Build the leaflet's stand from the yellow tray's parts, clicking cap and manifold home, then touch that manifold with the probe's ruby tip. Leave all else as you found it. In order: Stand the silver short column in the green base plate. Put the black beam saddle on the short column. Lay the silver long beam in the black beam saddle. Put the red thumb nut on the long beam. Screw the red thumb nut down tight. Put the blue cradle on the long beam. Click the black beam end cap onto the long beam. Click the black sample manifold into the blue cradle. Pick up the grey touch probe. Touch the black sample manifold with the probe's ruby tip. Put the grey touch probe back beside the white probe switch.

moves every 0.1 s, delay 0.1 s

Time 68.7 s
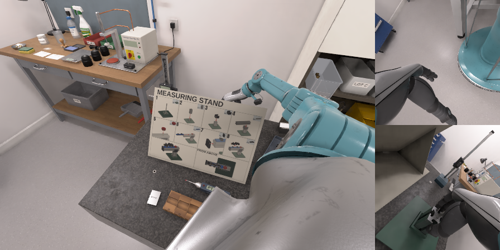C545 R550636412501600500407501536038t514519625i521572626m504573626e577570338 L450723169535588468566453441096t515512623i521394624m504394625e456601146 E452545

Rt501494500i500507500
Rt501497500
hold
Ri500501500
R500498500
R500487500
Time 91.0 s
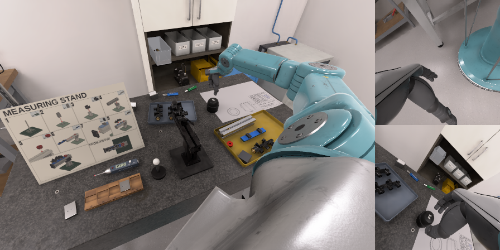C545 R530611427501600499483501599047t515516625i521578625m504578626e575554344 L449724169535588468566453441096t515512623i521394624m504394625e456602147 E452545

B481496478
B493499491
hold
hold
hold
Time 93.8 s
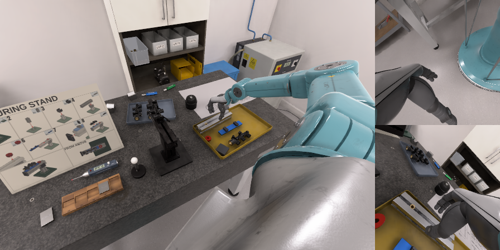C545 R535637411501600500442500581047t515516625i521578625m504578626e583552340 L450724169535588468566453441096t515512623i521394624m504394625e456602147 E452545

R501520501500500501500
R500524500
R501521499
R503514496
R504507494
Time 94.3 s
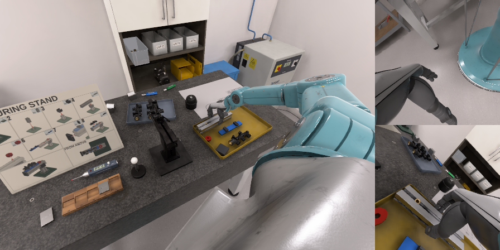C545 R535646411500600500442500581047t515516625i521578625m504578626e580560339 L450724169535588468566453441096t515512623i521394624m504394625e456602147 E452545

R503505496
R501508499
R500507500m500499499
hold
hold
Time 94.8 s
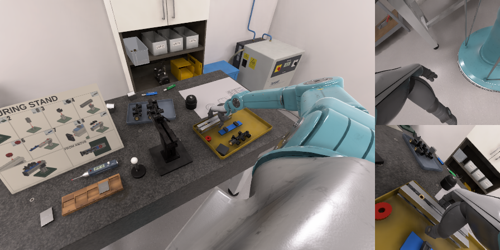C545 R536650410500600500442500581048t515516625i521579625m504579625e580561339 L450724169535588468566453441096t515512623i521394624m504394625e456602147 E452545

Rt500503500i500497500
Rt500505500i500499500
hold
Rt500505500
Rt500504500
Rt500504500
Rt499504500
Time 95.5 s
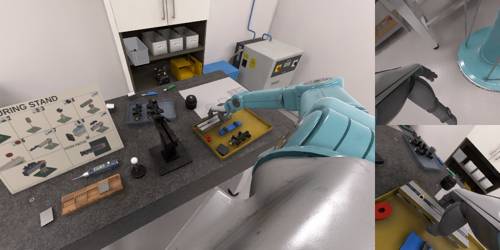C545 R536650410500600500442500581042t516522625i521578625m504578625e580561339 L450724169535588468566453441096t515512623i521394624m504394625e456602147 E452545

Rt499504500
Rt500505500
Rt500505500
Rt500501499i500499500
Rt500505498i500495499m500498500
Rt501510497i500492499m500496500
Rt501512497i500491499m500495499
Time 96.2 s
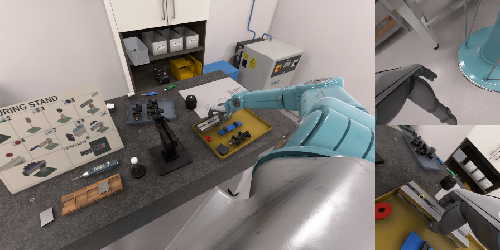C545 R536650410500600500442500581037t515527625i521578625m504579625e580561339 L450724169535588468566453441096t515512623i521394624m504394625e456602147 E452545

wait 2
R500491500t501511497i499492499
R500481500
R499467502500500500500
R498460505
R492462520
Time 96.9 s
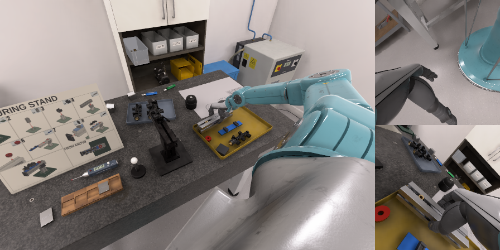C545 R536643409500600500442500581032t515529624i521576625m504577625e582555339 L450723169535588468566453441096t515512623i521394624m504394625e456602146 E452545

R486470536500501500500
R483478544
R484483543500502500500
R486487534
R490491524
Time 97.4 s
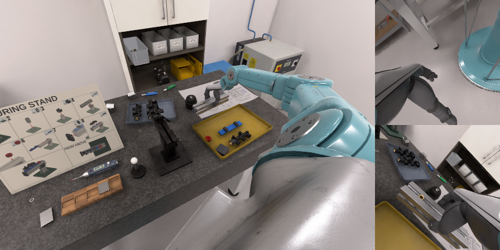C546 R530630424500600499443501582032t515529624i521576625m504576625e571563344 L450724169535588468566453441096t515512623i521394624m504394625e456602146 E452545

R495495513
hold
R500498500501500500500
hold
B501500501
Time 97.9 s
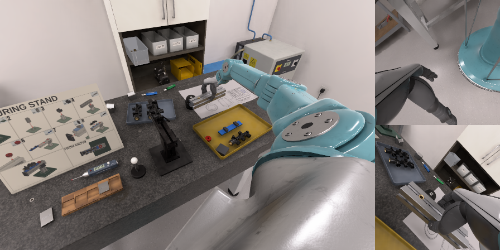C545 R527627433500600499443501582032t515529624i521576625m504576625e561565347 L450724169535588468566453441096t515512623i521394624m504394625e456602146 E452545

B507502506
B519505516
B531509527
B542512537
B551515545
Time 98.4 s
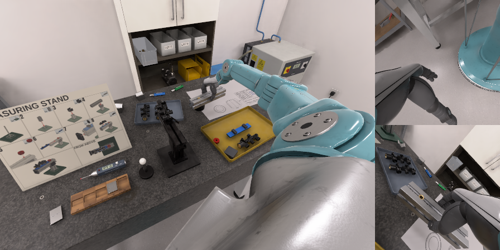C545 R526627433500600500443500582032t515529624i521576625m504576625e561565347 L449724169535588469566453441096t515512623i521394624m504394625e456602147 E452545

Rt500510498 B556517549
B558517551
B557517551
B554516548
B547514542
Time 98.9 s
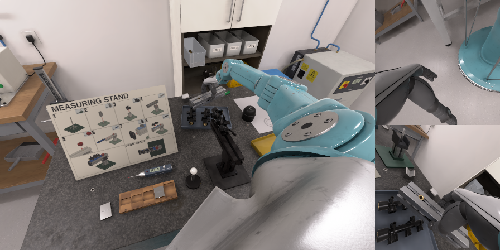C546 R527627433500600499443501583033t515528624i521576625m504576625e562565347 L450724169535588468566453441096t515512623i521394624m504394625e457602146 E452545

B537511533
R502497499 B526508523
B514504513
hold
hold
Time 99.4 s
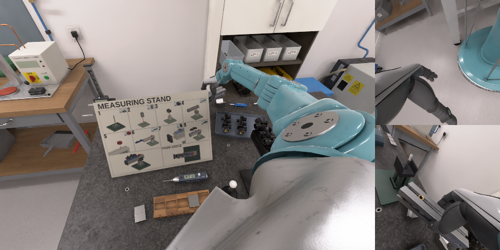C546 R527627433501600499444501583033t515529624i521576625m504577625e562565347 L450724169535588468566453441096t515512623i521394624m504394625e457602146 E452545

hold
hold
hold
hold
hold
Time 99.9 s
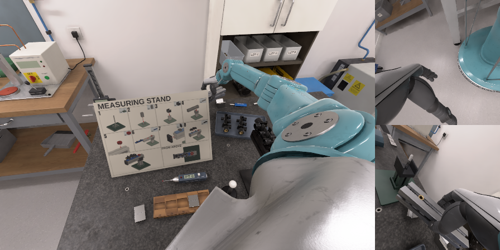C545 R527627433500600500444500583033t515528624i521576625m504576625e562565347 L450724169535588468566453441096t515512623i521394624m504394625e457602146 E452545

R493489498500503500500
R483480497500507500500
R474469495500510500500
R467463493500512500500
R463460493501514500500
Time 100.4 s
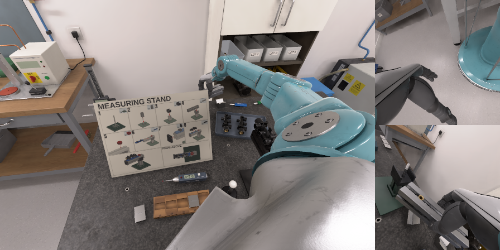C545 R522623432500600499449501586033t514528624i521576625m504576625e563563347 L450724169535588468566453441096t515512623i521394624m504394625e456602146 E452545

R460462493501515501500
R458471492500516501500
R460481492500516501500
R472498494500512500500
R487510498500508500500
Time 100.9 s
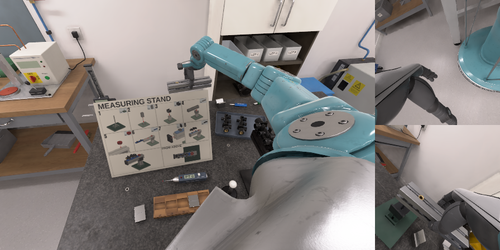C545 R502605429500600500474500596033t514528624i521576625m504576625e555561350 L450724169535588468566453441096t515512623i521394624m504394625e456602147 E452545

R497510499500504500500
hold
R499498499
hold
R500498500
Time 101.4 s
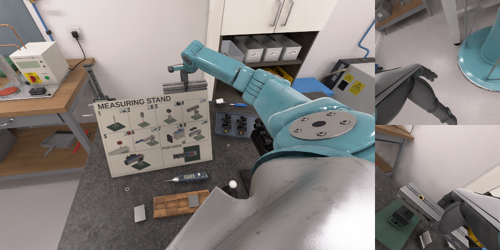C545 R496608428500600500484500599033t514528624i521576625m504576625e551563350 L450724169535588468566453441096t515512623i521394624m504394625e456602147 E452545

hold
R501498500
R502498499
hold
hold
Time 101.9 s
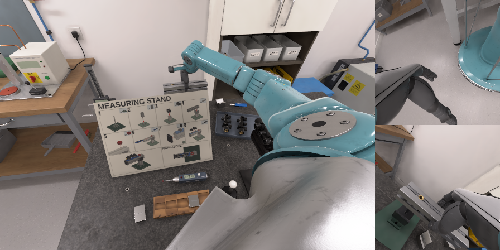C545 R497608428500600500483500599033t514528624i521576625m504576625e552563350 L450724169535588468566453441096t515512623i521394624m504394625e456602147 E452545

hold
R499501499500501498500
R497504499500502496500
R497504498
R499501498501501498500
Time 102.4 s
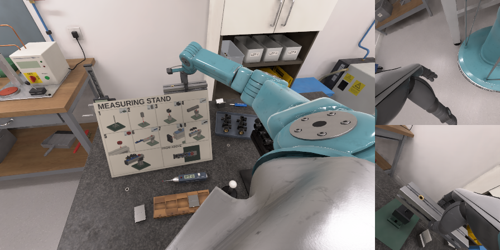C545 R496610427503600500485501599033t514528624i521576625m504576625e550563350 L450724169535588468566453441096t515512623i521394624m504394625e456602146 E452545

R502500500501500499500
R501500502
R499500500
R498500498
R499500499
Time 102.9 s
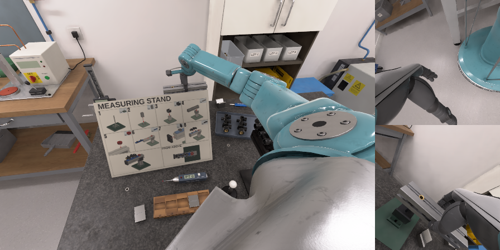C545 R496611427504600500485500599033t514528624i521576625m504577625e549564350 L450724169535588468566453441096t515512623i521394624m504394625e456602146 E452545

R500500501
R501499500
R501499498
R501500498
R500500500
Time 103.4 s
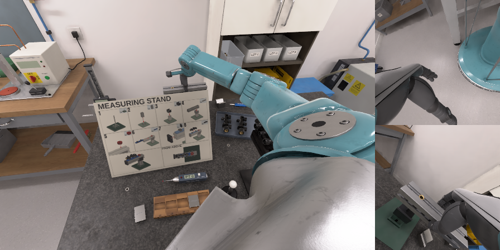C545 R496612427504600501485500599033t515528624i521576625m504577625e550564350 L450724169535588468566453441096t515512623i521394624m504394625e456602146 E452545

hold
hold
hold
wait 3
R499498499
hold
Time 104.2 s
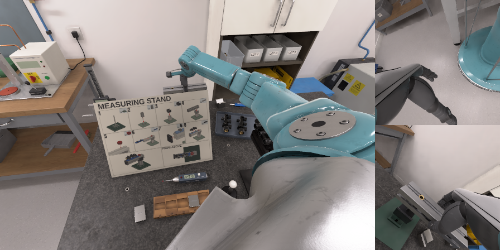C545 R496613427504600500485500599033t515528624i521576625m504577625e549565350 L450724169535588468566453441096t515512623i521394624m504394625e456602146 E452545

hold
hold
R500502500500500498500
R500506500501500496500
R499509499501500496500
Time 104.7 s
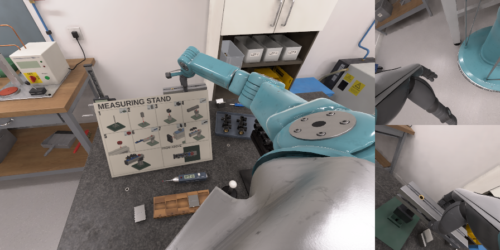C545 R496614427506600500485501599033t515528624i521576625m504577625e549565350 L450724169535588468566453441096t515512623i521394624m504394625e456602147 E452545

R500510499501500496500
R500511499501500496500
R499512499501500496500
R499513500
R500513500500500500500
